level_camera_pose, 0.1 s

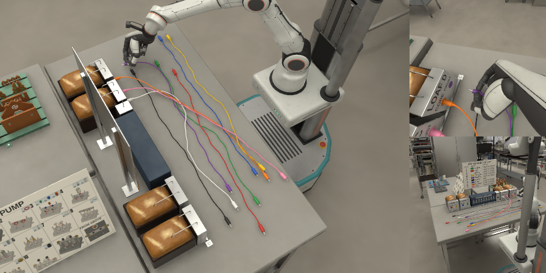R -285 1532 1262, -27 78 -57, -43 43 80, 0, tips 25 52 154, 26 79 156, 9 64 89, -14 61 79, -31 60 72. Base. Camera 1583, 3 86 51, 100 -4 0
R429883565473578443457543580000t500500500i500500500m500500500r500500500l500500500 B500500500

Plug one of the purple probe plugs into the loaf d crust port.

R427884565473577442454543578000t502515493i503486493l501500500
